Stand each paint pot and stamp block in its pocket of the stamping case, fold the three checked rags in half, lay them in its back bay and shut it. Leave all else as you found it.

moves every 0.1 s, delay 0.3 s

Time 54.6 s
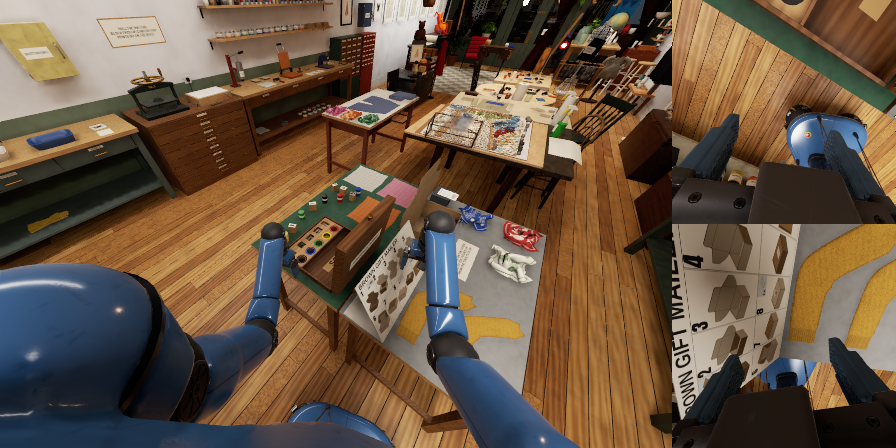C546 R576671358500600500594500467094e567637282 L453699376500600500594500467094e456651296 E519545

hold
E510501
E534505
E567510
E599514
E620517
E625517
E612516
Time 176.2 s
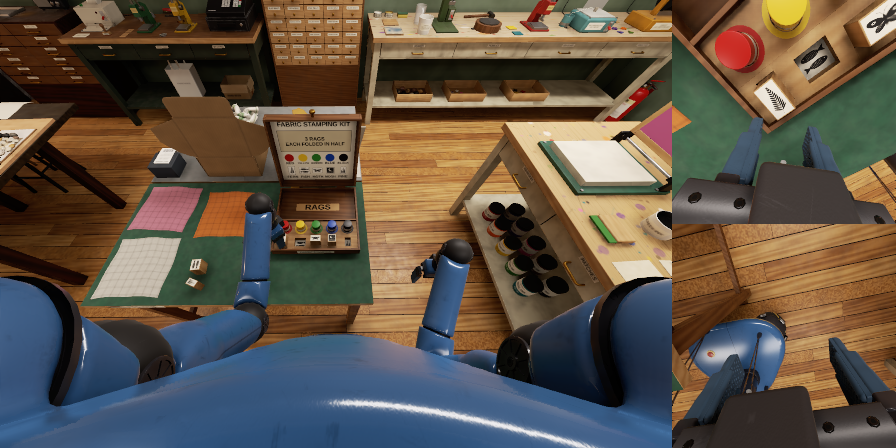C558 R588701314500600500600500499094e557655241 L445694347501600500562500421046e448652269 E500558

L458501480500518501500
L458501480500517501500
L458500480500517501500
L458501480500518501500
L458501480500518500500
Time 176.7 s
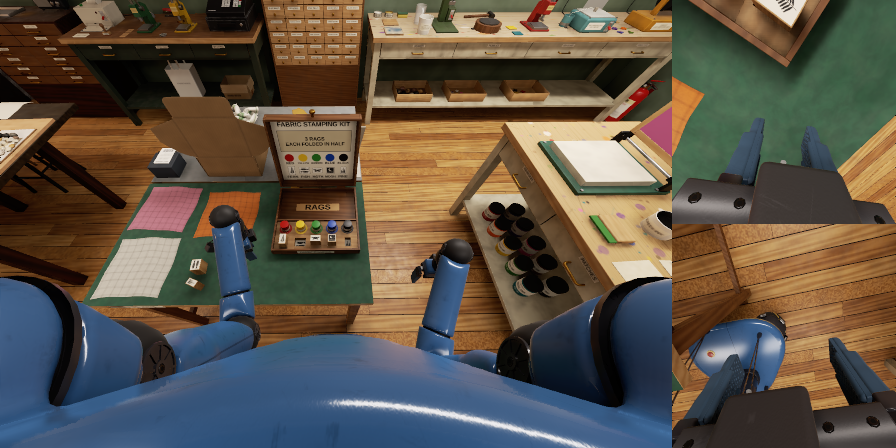C558 R588701314500600500600500499094e557655241 L422695337501600500532500405043e444653262 E500558

L458501480500518500500
L458501481500518501500
L458501481500518501500
L458500480500518500500
L460500481500517500500
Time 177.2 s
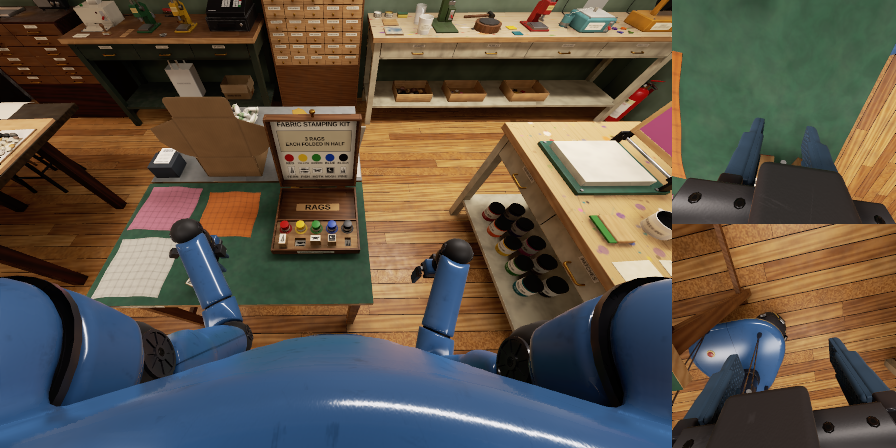C558 R588701314500600500600500499094e557655241 L398695326501600500499500400043e440653261 E500558

L463500482500515501500
L472500487500512501500
L482500492500508501500
L492500496
hold
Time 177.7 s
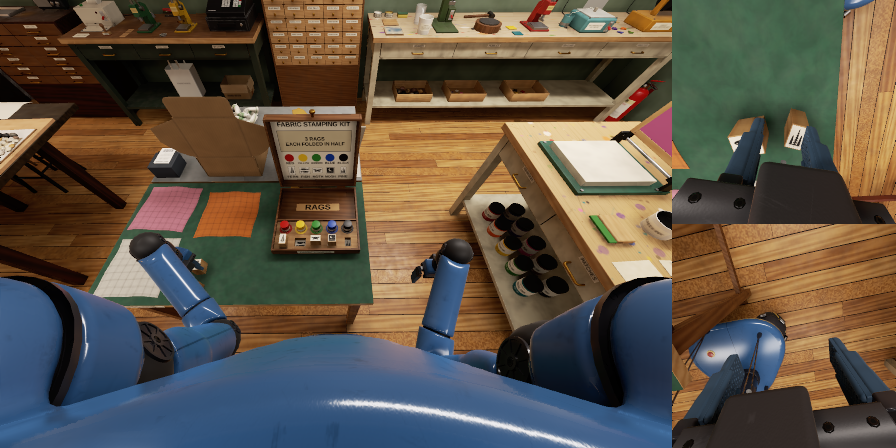C558 R588701314500600500600500499094e557655241 L377696316501600500468500405043e432652262 E500558

hold
hold
hold
L500505500
L500511500
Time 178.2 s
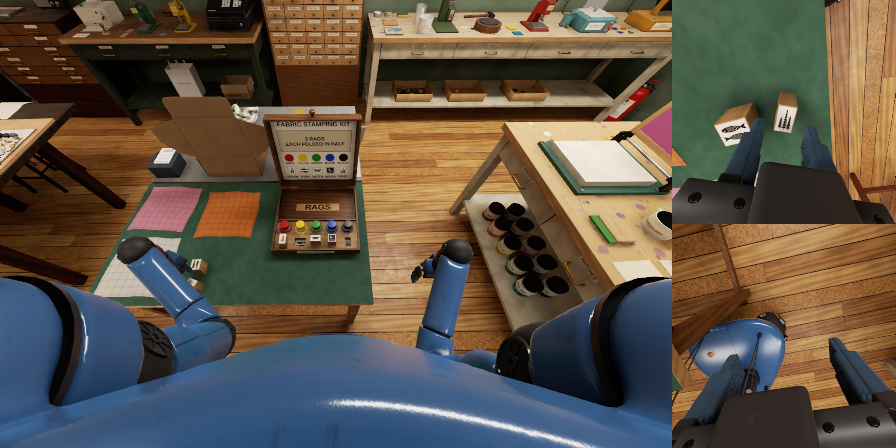C558 R588701314500600500600500499094e557655241 L373696315500600500464500407043e432651262 E500558

L501519499
L502523499
L502521499
L501514499
L500507500
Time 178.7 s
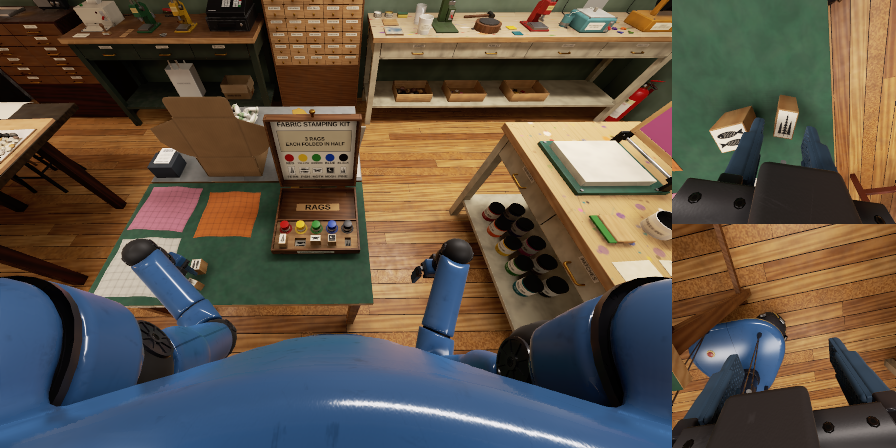C558 R588701314500600500600500499094e557655241 L374702315500600500464500407043e433652261 E500558

hold
hold
L500499500500501500494
hold
L500499500500500500500
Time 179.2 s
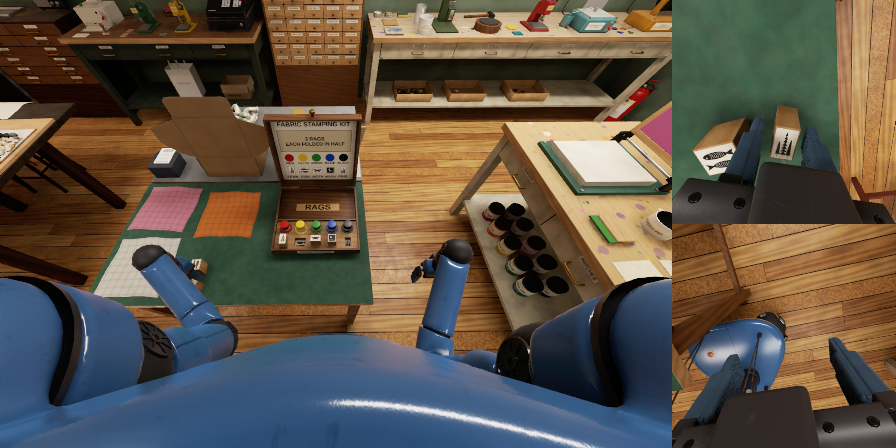C558 R588701314500600500600500499094e557655241 L374707315500600500464500407043e433652261 E500558

hold
L500500500500500500494
hold
L500500500500500500494
hold
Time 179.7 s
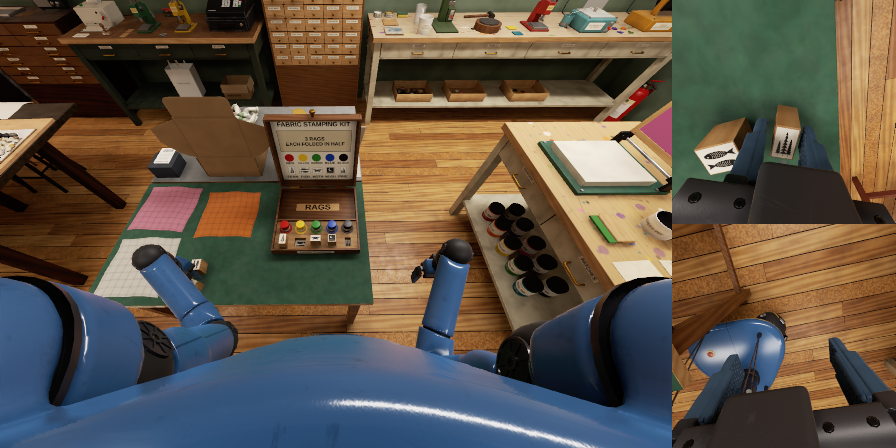C558 R588701314500600500600500499094e557655241 L374707315500600500463500407030e433652261 E500558

L500500500500500500494
hold
hold
hold
L500494499500500500494
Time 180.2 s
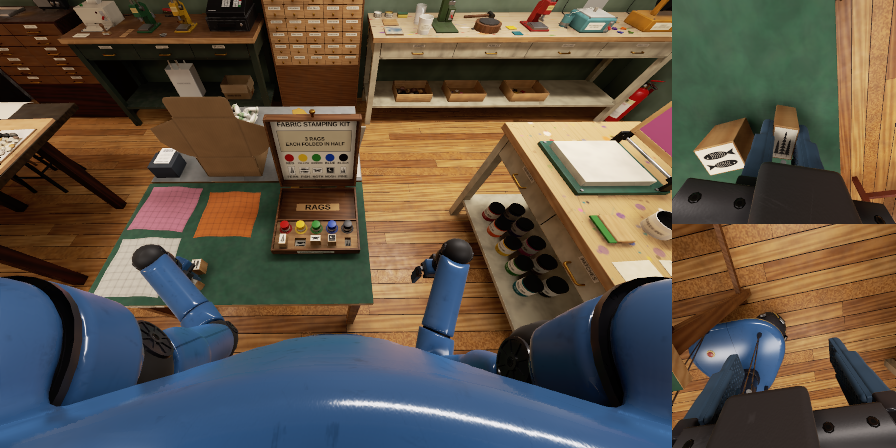C558 R588701314500600500600500499094e557655241 L374707315500600500463500407023e433652261 E500558

L500488499
L500479500
L500471501
L503469501500497500500
L508473502500494500500
L514480504500490500500
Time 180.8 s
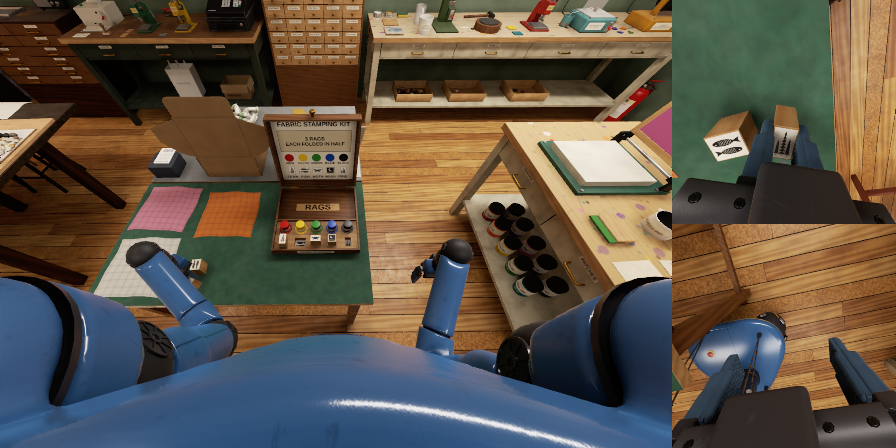C558 R588701314500600500600500499094e557655241 L374698315500600500463500407023e433652262 E500558

L520486506500487500500
L528491509500485499500
L535495511500484499500
L540497512500484500500
L544499513500485500500
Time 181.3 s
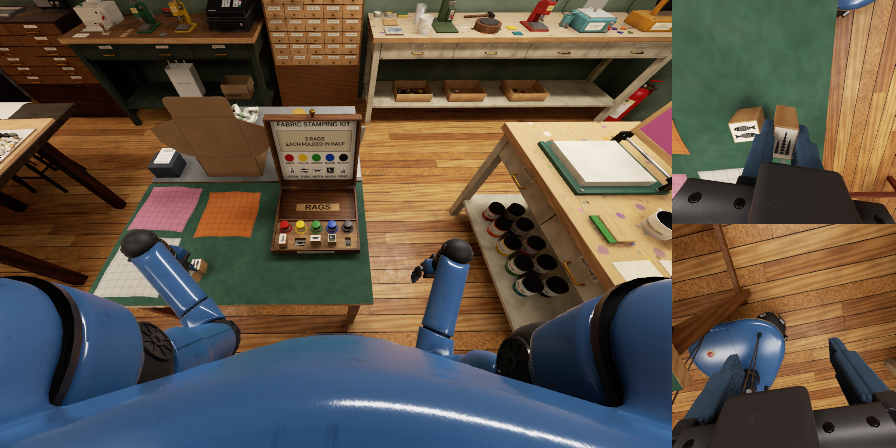C558 R588701314500600500600500499094e557655241 L383688317500600500483500401023e436652261 E500558

L544499514500485499500
L544499514500484499500
L545500514500484500500
L545500514500485500500
L544499514501485499500
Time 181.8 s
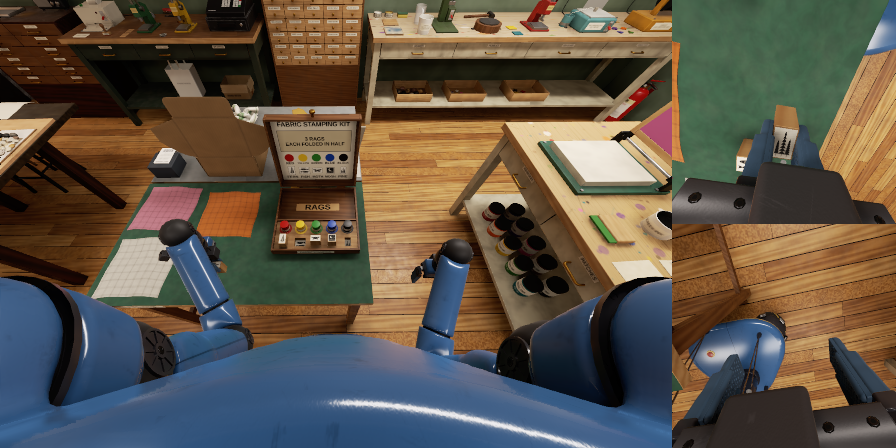C558 R588701314500600500600500499094e557655241 L407687324500600500513500401023e443654258 E500558

L544500514501485499500
L544500514500484499500
L544499514500484499500
L544499514500484500500
L545499514500484500500
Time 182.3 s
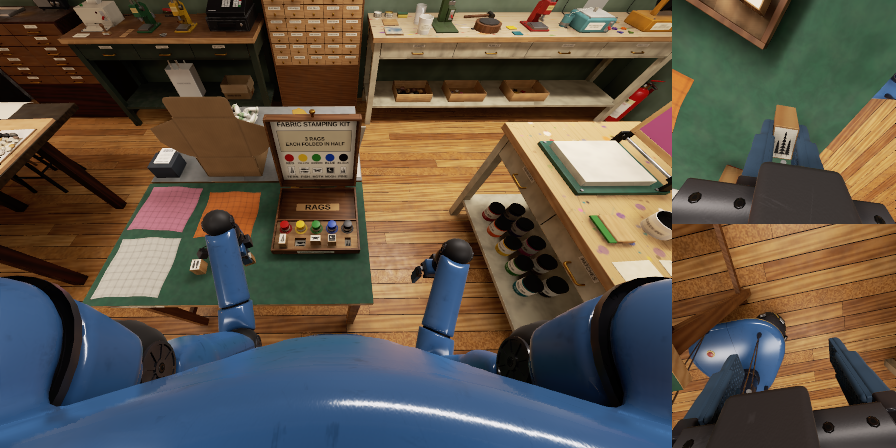C558 R588701314500600500600500499094e557655241 L431687332500600500541500409023e448654258 E500558

L544499514500484499500
L544500514500483499500
L544501514500483499500
L543501514501483499500
L543501514501483500500
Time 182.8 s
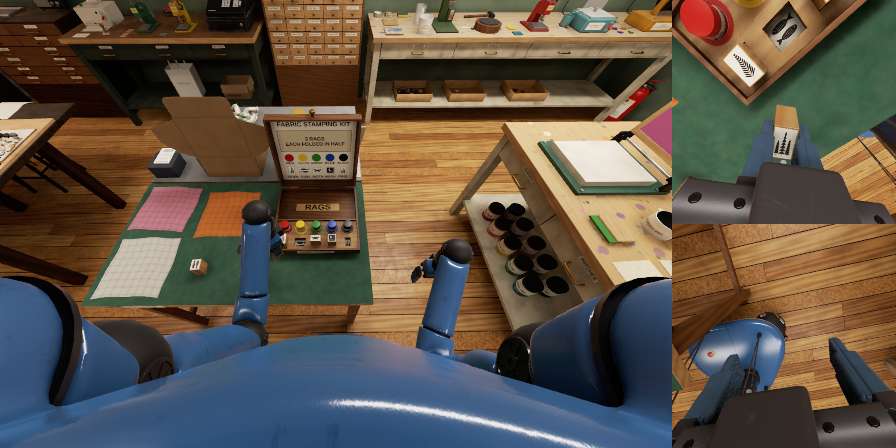C558 R588701314500600500600500499094e557655241 L456687339499600499567500426023e451653263 E500558

L543501514500483500500
L544500514500483499500
L544501514500483499500
L543501513500483500500
L543500513500483500500
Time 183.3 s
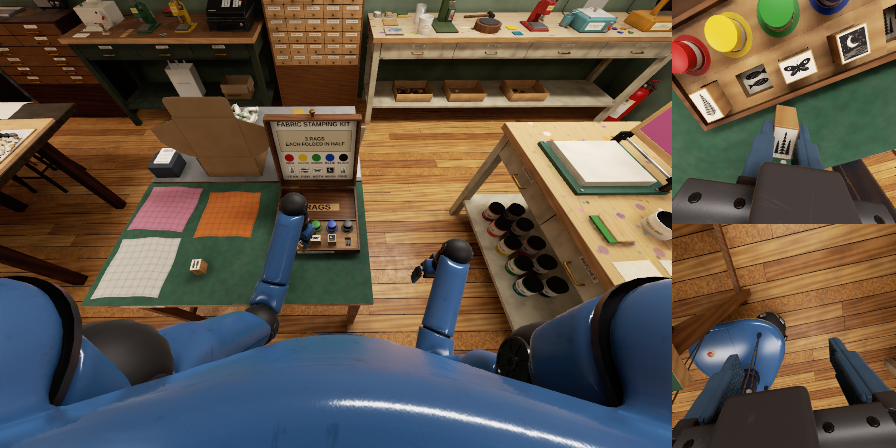C558 R588701314500600500600500499094e557655241 L480688346500600500587500451023e458651272 E500558

L543500513501483499500
L543501514501483499500
L541501513500484499500
L538500512500485500500
L529500509500488500500
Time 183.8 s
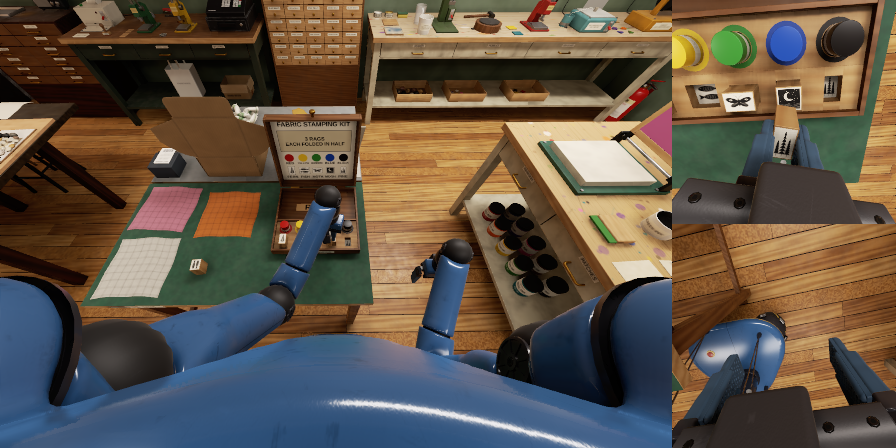C558 R588701314500600500600500499094e557655241 L504689353500600500598500481023e469645283 E500558

L518500505500493499500
L508500502501497499500
hold
L500499500500500500500
hold
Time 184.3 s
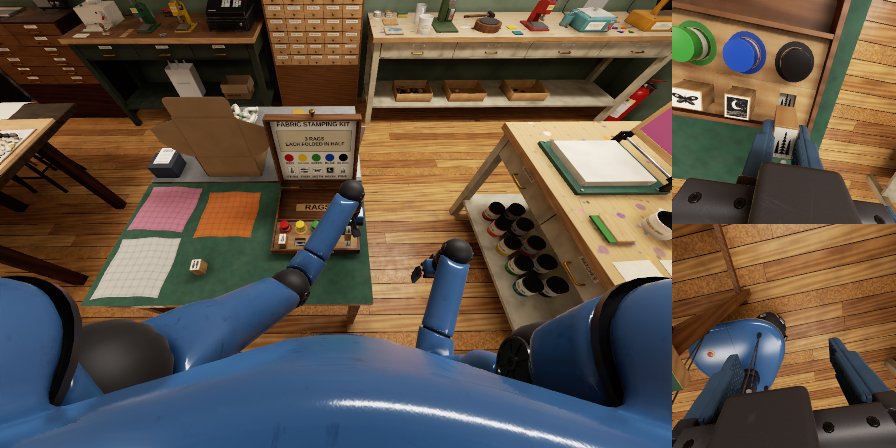C558 R587701314500600500600500499094e556655241 L517689357500600500600500499023e476639289 E500558

hold
L500504500
L499510499
L499516499
L500519499
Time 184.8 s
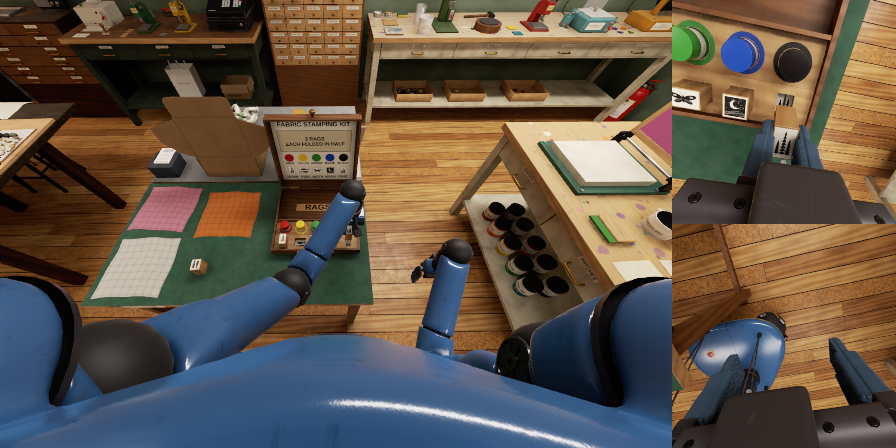C558 R588701314500600500600500499094e557655241 L518690357500600500600500499023e477639289 E500558

L500517500
L500513500
L500510500
L500509499
L500510499
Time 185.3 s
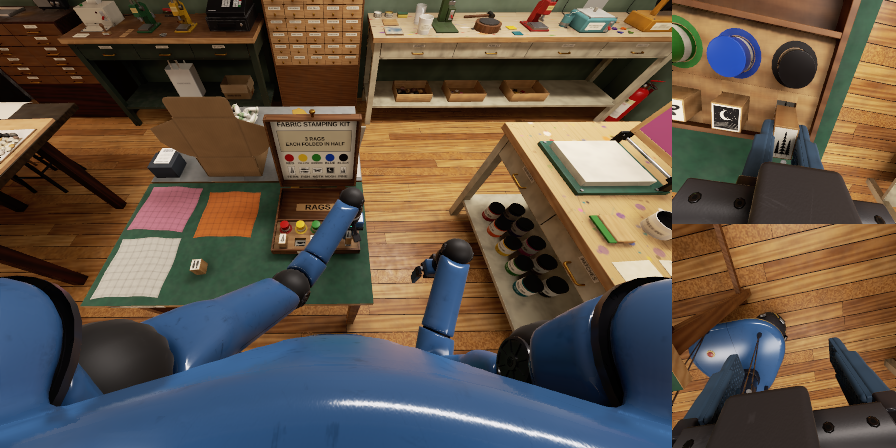C558 R588701314500600500600500499094e557655241 L518699357500600500600500499023e476640289 E500558

L500510500
L500508500
L500506500
L500503500
hold
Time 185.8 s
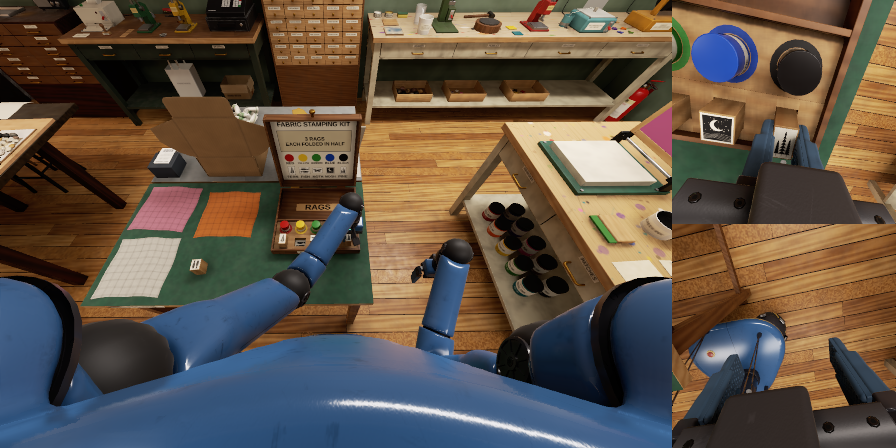C558 R588701314500600500600500499094e557655241 L518704357500600500600500499023e476640289 E500558

hold
L500501500500499500512
hold
L500501500500500500500
hold
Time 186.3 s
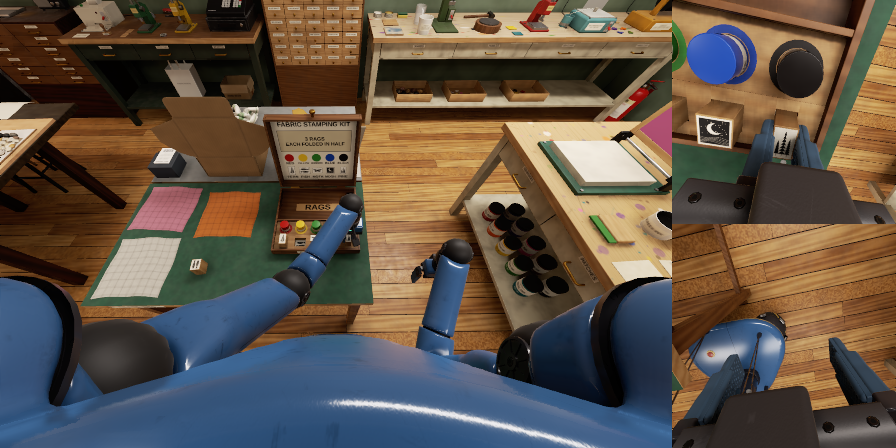C558 R588701314500600500600500499094e557655241 L518705357500600500600500500023e476640289 E500558

hold
hold
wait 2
L500494500
L499488500
L496482499500502500500
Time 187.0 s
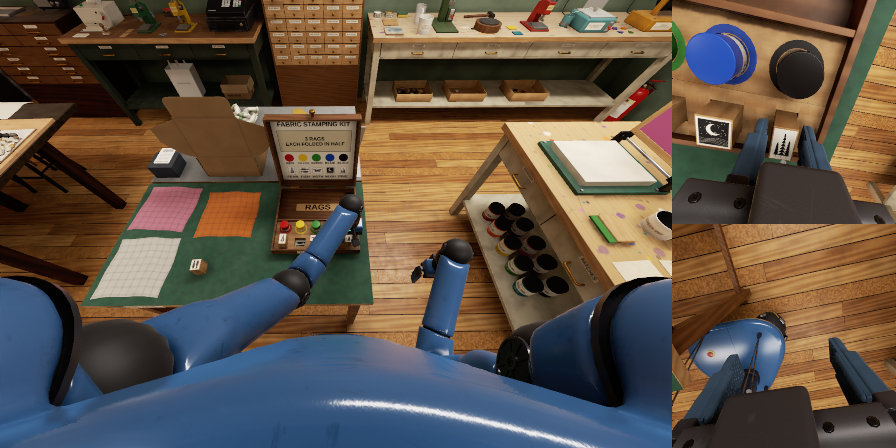C558 R588701314500600500600500499094e557655241 L518705357500600500600500500035e476640289 E500558

L492477498500505500500
L483479496500509500500
L473484495500512500504
L464491493499514500500
L458496492499514500506
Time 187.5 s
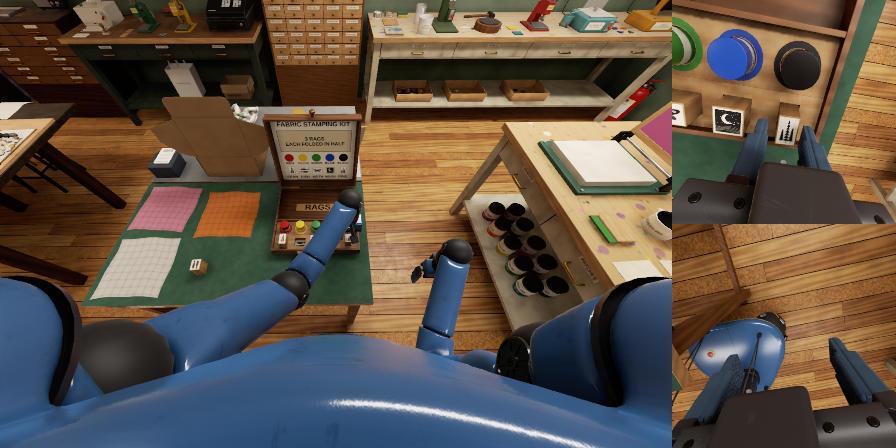C558 R588701314500600500600500499094e557655241 L515696356500600500600500494035e474642287 E500558

L455499491500513501500
L454501491500513501507
L453501491500513500500
L453501491500513500500
L453501491500513501500
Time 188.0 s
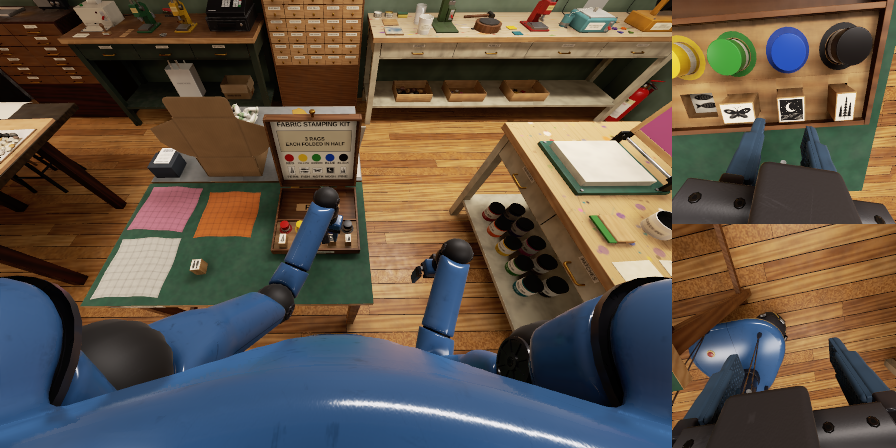C558 R588701314500600500600500499094e557655241 L494693352500600500595500469043e463648279 E500558

L453501491500513501504
L453501491500513500500
L453501491500513500500
L452501491500513501500
L452501491500513501505
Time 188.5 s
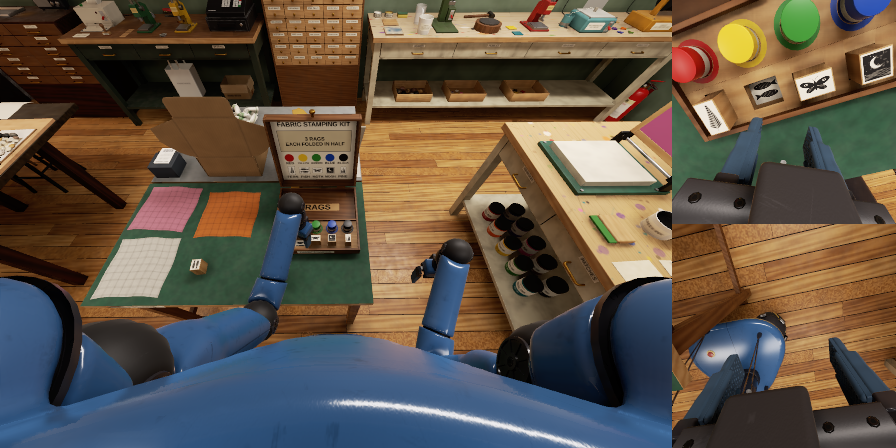C558 R588701314500600500600500499094e557655241 L468693348501600500585500447047e454651270 E500558

L453501491500513501500
L454501491500513501500
L453501491500513501500
L453500492500513500504
L453500492500513500500
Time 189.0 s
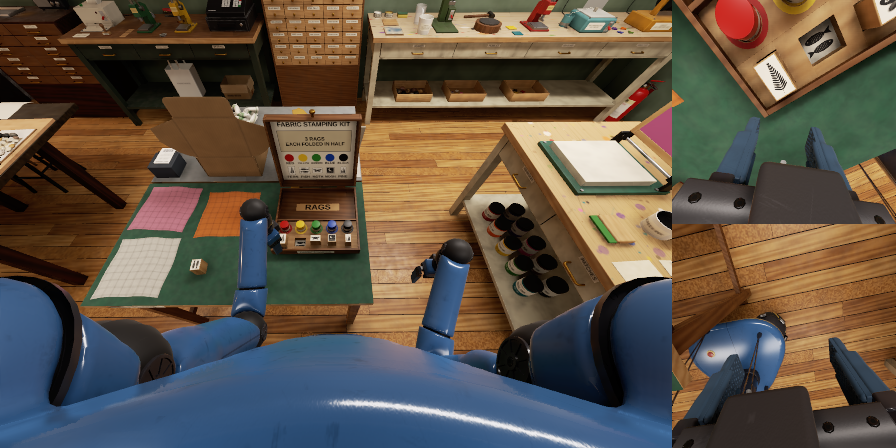C558 R588701314500600500600500499094e557655241 L441694343500600500569500428052e448653266 E500558

L453501491500513501500
L453501491500513501500
L452500491500513501504
L452500491500513501500
L453500491500513501500
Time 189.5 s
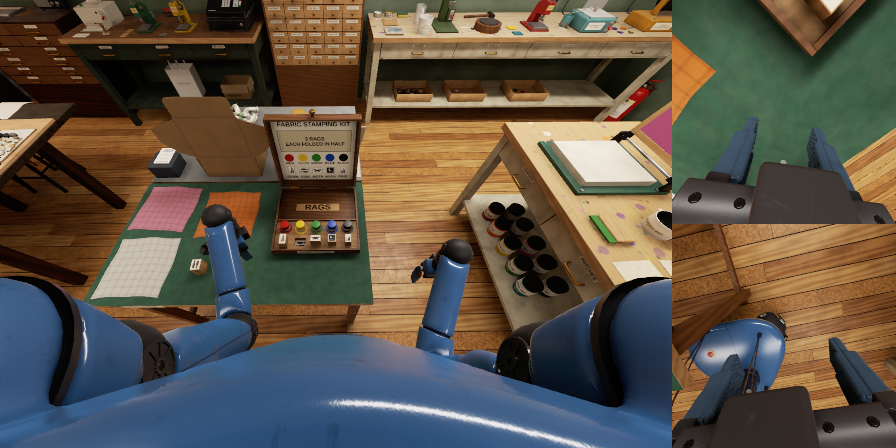C558 R588701314500600500600500499094e557655241 L416695339501600500549500413056e442652266 E500558

L454501492500513501500
L454501492500513501503
L454500492500513500500
L458500492500512500500
L469500494500508501500
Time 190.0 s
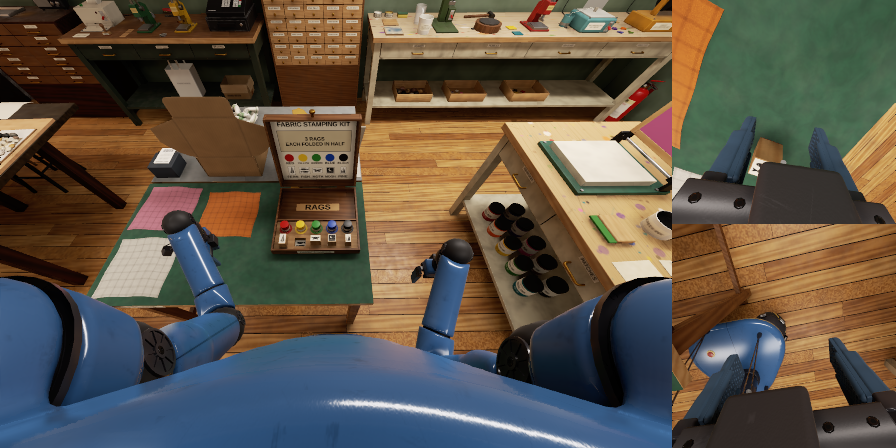C558 R588701314500600500600500499094e557655241 L389695334500600500526500403063e433650270 E500558

L480500496500505501500
L491499498
hold
hold
hold
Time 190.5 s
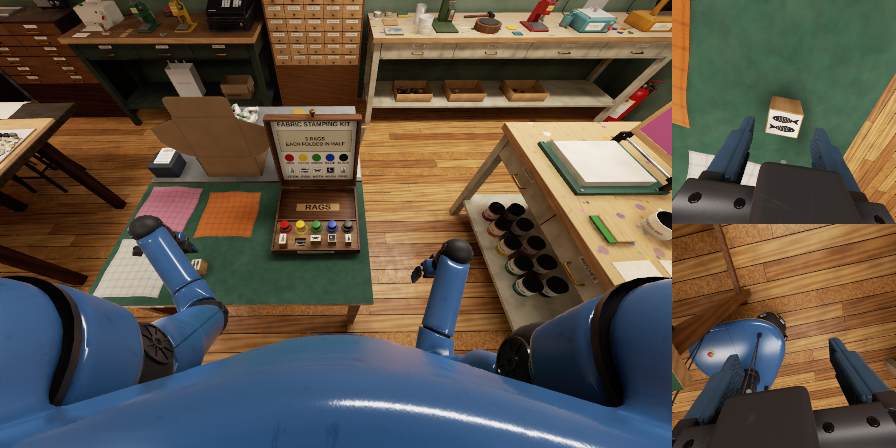C558 R588701314500600500600500499094e557655241 L372695331500600500510500400063e425647273 E500558

L500506500
L500512500500501500500
L501520500499501500500
L501524500
L501521500
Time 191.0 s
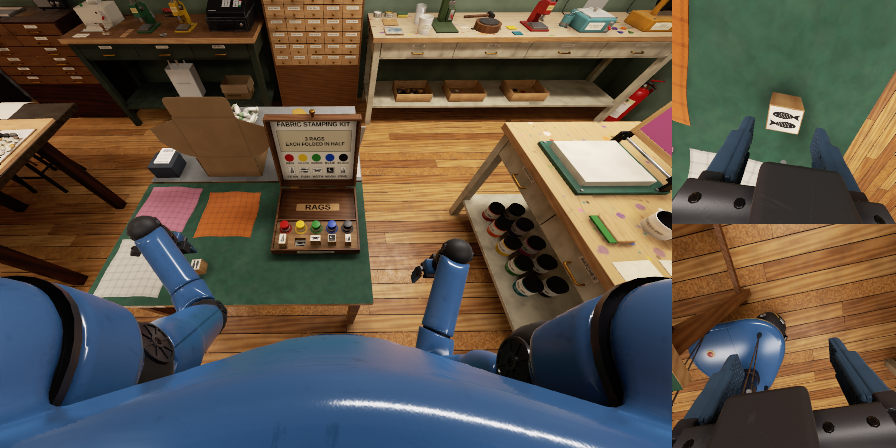C558 R588701314500600500600500499094e557655241 L372697331500600500510500400063e425647273 E500558

L500515500
L500507500
hold
hold
L500500499500500500494
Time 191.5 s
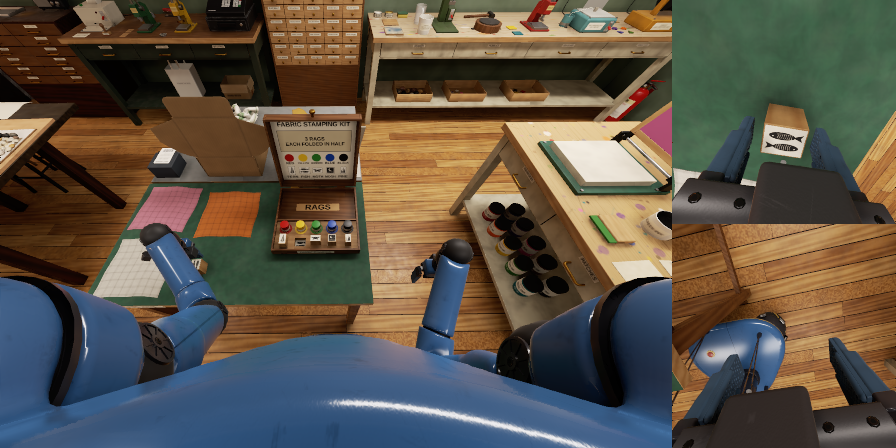C558 R588701314500600500600500499094e557655241 L372707331500600499509499400063e426647273 E500558

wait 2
L500499500
hold
L500499500500500500494
hold
L500500500500500500494
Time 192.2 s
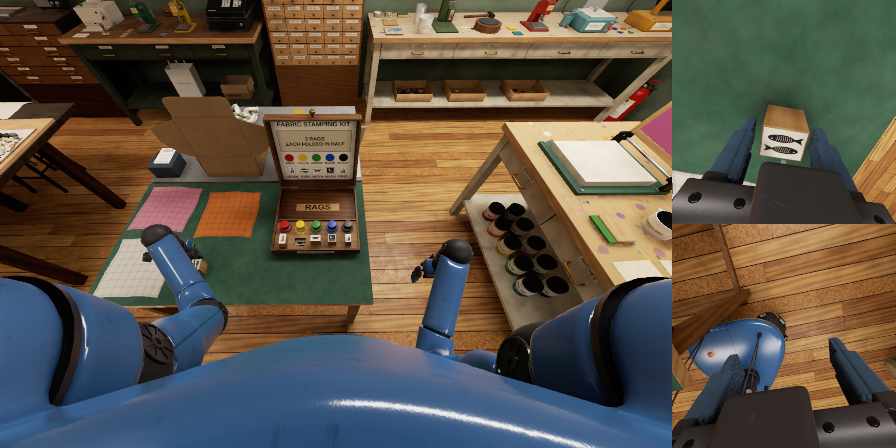C558 R588701314500600500600500499094e557655241 L372707331500600499509499400057e426647272 E500558

hold
L500500500500500500494
hold
hold
hold
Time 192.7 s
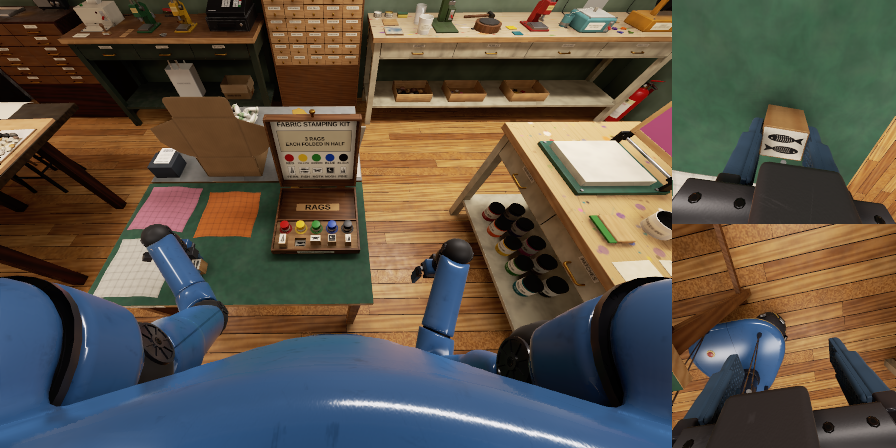C558 R588701314500600500600500499094e557655241 L372707331500600499509499400044e426647273 E500558

L500500500500500500494
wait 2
L500494500
L500488500
L500479500
L501471500
L504469501500498500500
L509472502500495500500
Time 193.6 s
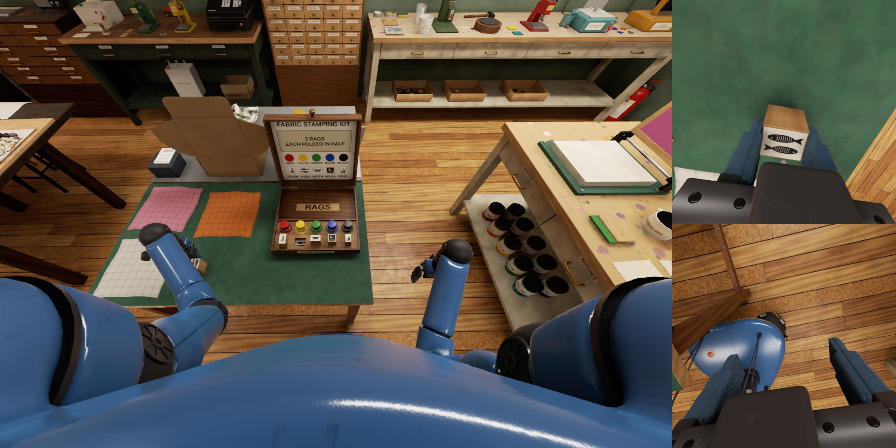C558 R588701314500600500600500499094e557655241 L372704331500600499509499400043e426647272 E500558

L517478505500490500500
L525485507500487500500
L533491509500485500500
L537495511500484499500
L539498511500483499500
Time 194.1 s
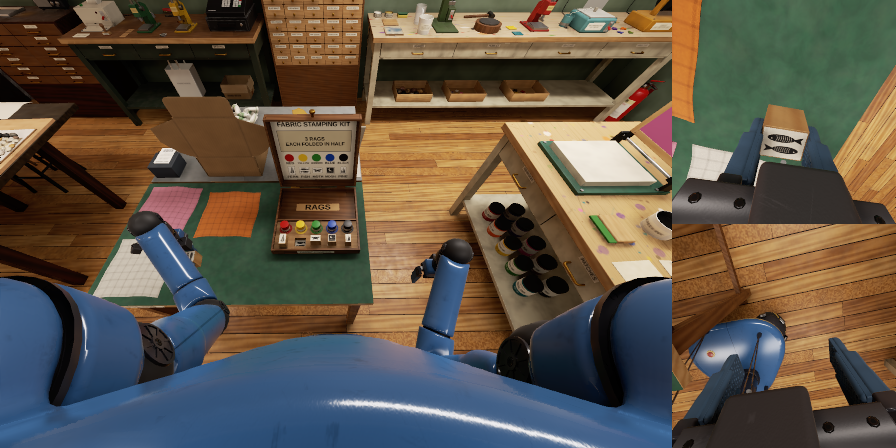C558 R588701314500600500600500499094e557655241 L378689333499600500520500402043e429648273 E500558

L540499511501483500500
L541499511501483500500
L540499511500483499500
L540499511500484499500
L540499512500484499500
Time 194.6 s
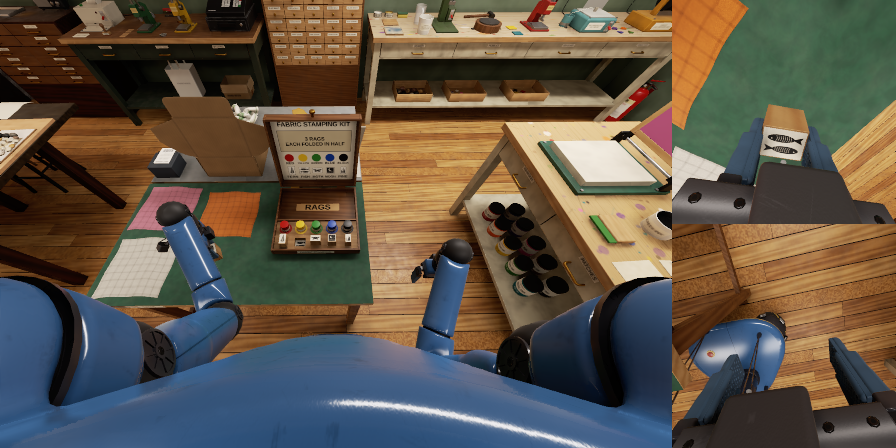C558 R588701314500600500600500499094e557655241 L399688338499600500549501413043e437650271 E500558

L539499512500483500500
L539500511500483500500
L539501510500483499500
L538501510500483499500
L537501510500483500500
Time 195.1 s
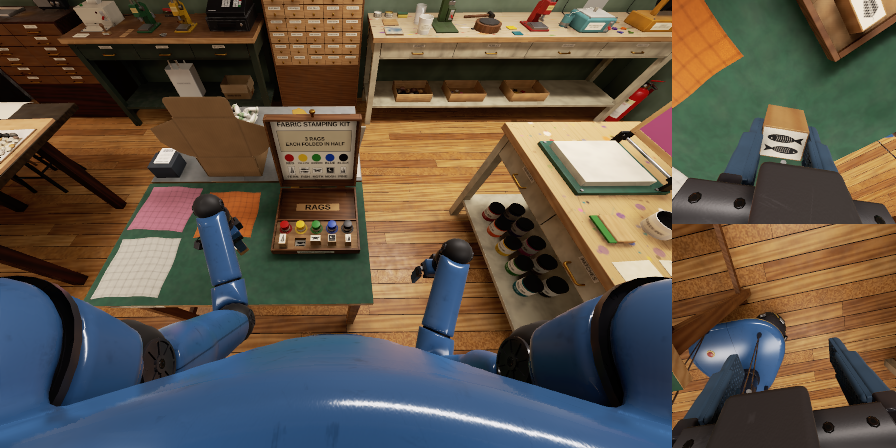C558 R588701314500600500600500499094e557655241 L421687345499600500574501433043e443651271 E500558

L538501511500484500500
L538501511501484499500
L537501511501483499500
L537501511500483499500
L538501510500483500500
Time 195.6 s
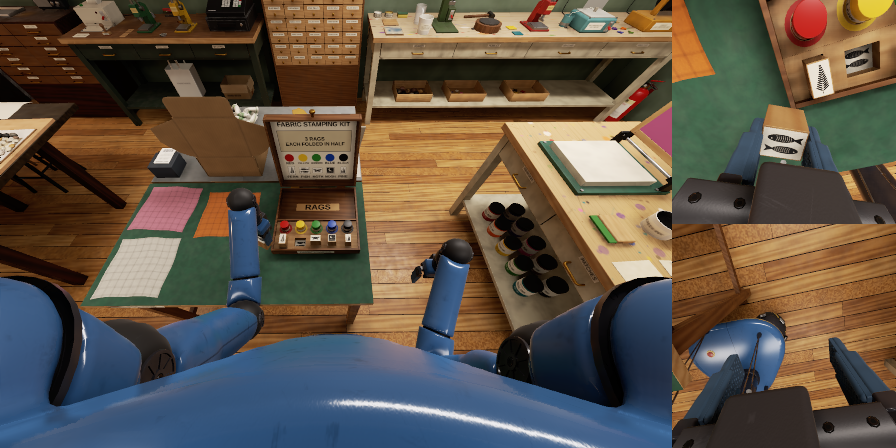C558 R588701314500600500600500499094e557655241 L442688350499600500591501459043e449650274 E500558

L537501510500484500500
L533501509500485499500
L525501507500489499500
L516500505500493500500
L507500502
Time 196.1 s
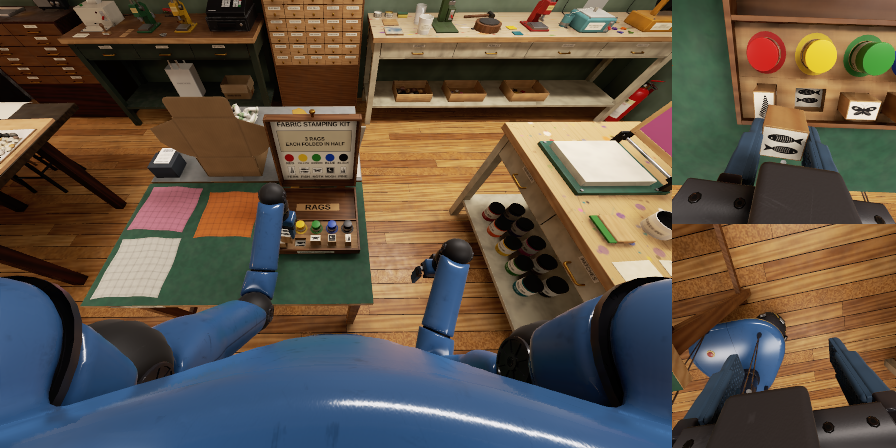C558 R588701314500600500600500499094e557655241 L462689356499600500599501489043e454648279 E500558

hold
L500499499
hold
L500500500
L500504500
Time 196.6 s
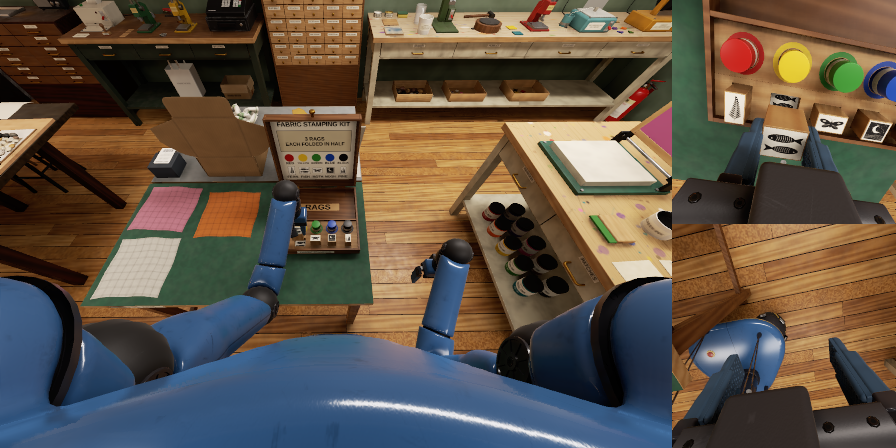C558 R588701314500600500600500499094e557655241 L468689357500600500600500499043e456648280 E500558

L500509500500499500500
L500516500
L500519500501499499500
L500517499
L500513499
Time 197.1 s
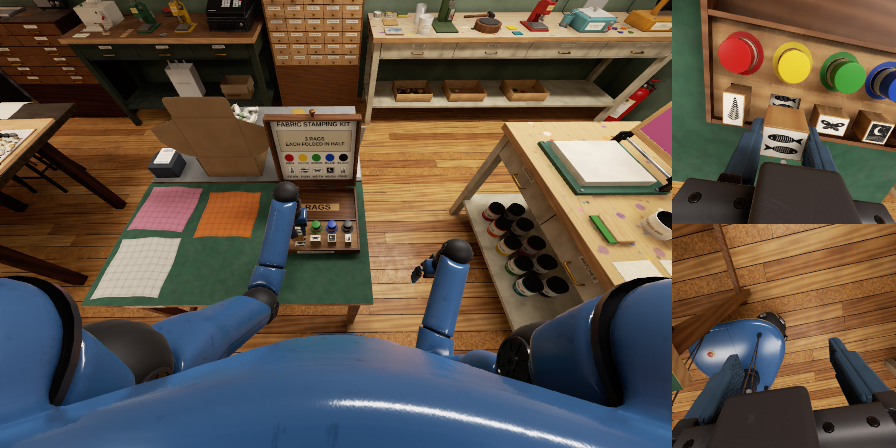C558 R588701314500600500600500499094e557655241 L468692357500600500600500499043e456648280 E500558

L500510500
L500509500
L500510500
L500510500
L500508500
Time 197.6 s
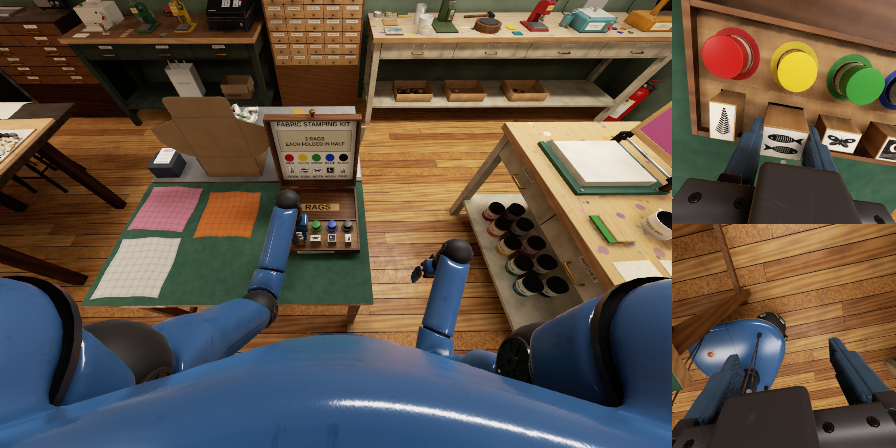C558 R588701314500600500600500499094e557655241 L468700357501600501600499500043e455649278 E500558

L500506500
hold
hold
L500501500500500500510
hold
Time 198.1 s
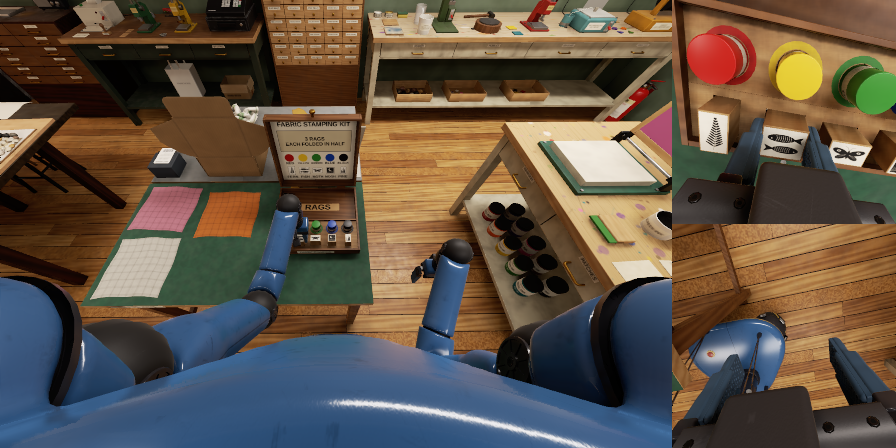C558 R588701314500600500600500499094e557655241 L468705357500600500600500500043e455649278 E500558

hold
hold
hold
hold
R499496502500499500496 L500494499
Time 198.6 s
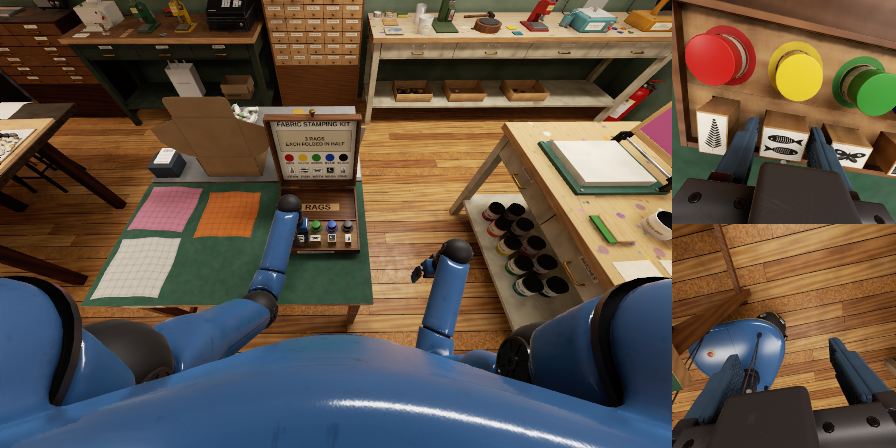C558 R588701314500600500600500499094e557655241 L468705357500600500600500500053e455649278 E500558

R497491505500497500492 L500488499500501500500
R494485511500493500500 L500481501500502500500
R491482516500490500489 L501476502500503500500
R487485521500488500500 L502477505500507500500
R483489525500487500496 L503481508499511500500
R481493529500486500500 L503485511499514500500
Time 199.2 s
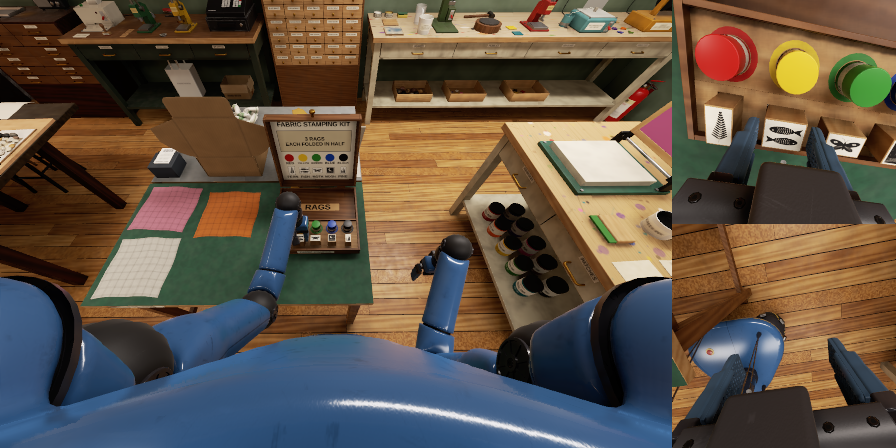C558 R586696317500600500600500506083e558655245 L468699358500600501600500498053e456648279 E500558

R480495531500484500497 L503487513500516500500
R479496531500484500500 L504489512500517500500
R479496531500485501497 L504489512500517500500
R479496531500485501500 L504488512500517500500
R479496531500484500496 L504488512500517500500
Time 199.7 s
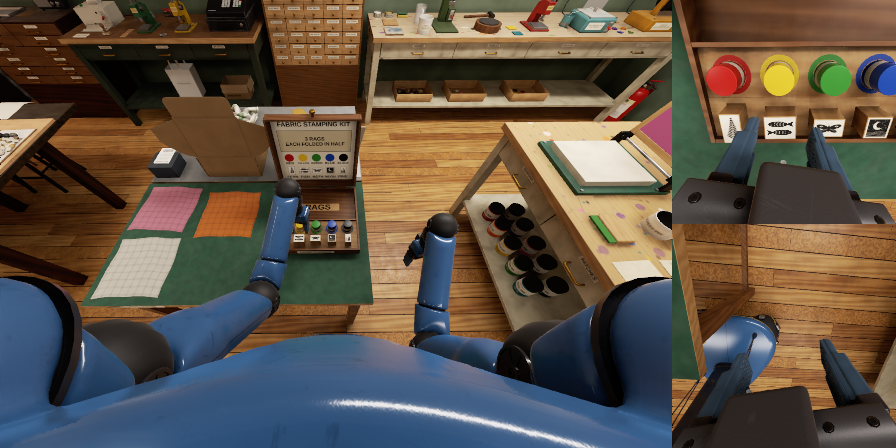C558 R576692332501600500595499533076e561654258 L470690363501600500597500474053e457645286 E500558

R479497530500484500500 L504489513500517500500
R479496531501484500497 L504489513500517500500
R479495530501484500500 L504488513501517500500
R479494529500485501497 L503488512501517500500
R479490528500485501500 L503488512500516500500
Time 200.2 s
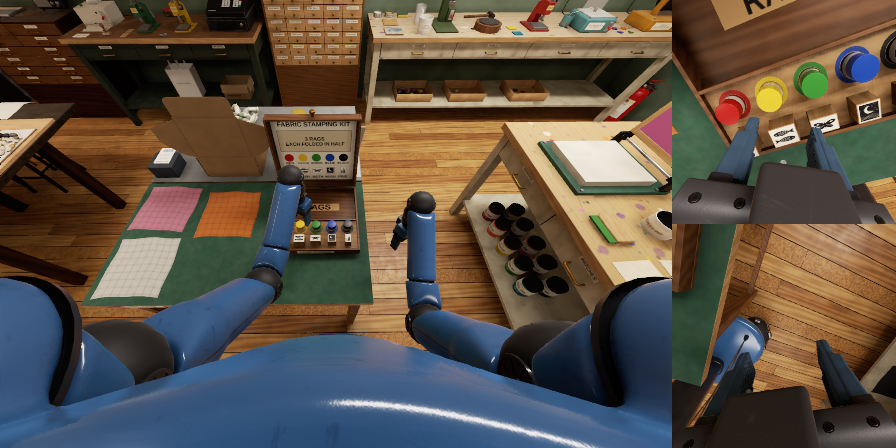C558 R565690349500600499581500559066e559650274 L472684370500600500583499444053e459641294 E500558

R480486527501484500497 L504487514500516500497
R481483525501484500500 L505487514500517500497
R481480523500485500497 L504487514500517500500
R481479523500485500500 L504486514500517500500
R481480523500484500500 L504485514500517500500
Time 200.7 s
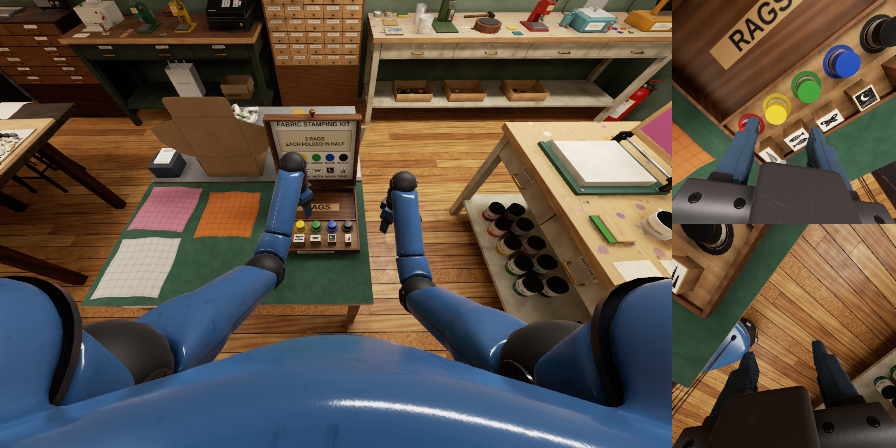C558 R554685365500600500559500581060e556643289 L475677377500600500561500421053e461635301 E500558

R481480523500484500500 L505486514501516500500
R481479523500484501494 L505487513501516500500
R481479523500484501500 L504486513500517500500
R481480523501485500500 L504486514500517500500
R482481523501485500500 L504487514500516500500
